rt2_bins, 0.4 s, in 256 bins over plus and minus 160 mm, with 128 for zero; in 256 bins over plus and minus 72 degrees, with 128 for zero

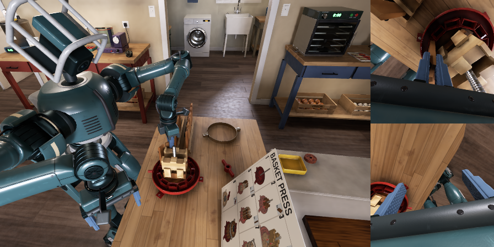R 385 -272 1003, 1 1 -100, -57 -82 -1, 106. L 368 90 936, -1 0 -100, 72 -70 -1, 11. Base. Camera 665 -440 1504, -31 73 -61, 93 38 -2

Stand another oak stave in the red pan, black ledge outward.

0 128 128 128 128 128 128 10 128 128 129 128 128 128 195 128 128 128
